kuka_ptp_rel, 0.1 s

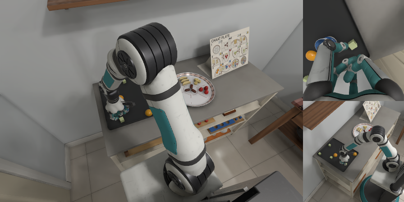R joints -17 26 117 0 37 -77, 505 136 917, 0 0 -100, -7 100 0, 32, tips 0 -35 146, -20 7 93, 11 15 147, -11 15 147, 4 1 127. Torso joints 700. Base. Camera 10 155 1639, 55 -26 -79, -43 -90 0

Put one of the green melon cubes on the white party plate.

PTP_REL {A1 -0.05, A2 1.10, A3 -0.08, A4 -0.07, A5 -0.96, A6 -0.39}
GRIP(31.8)
SET_little({little_x 2.4, little_y 1.4, little_z -1.5})
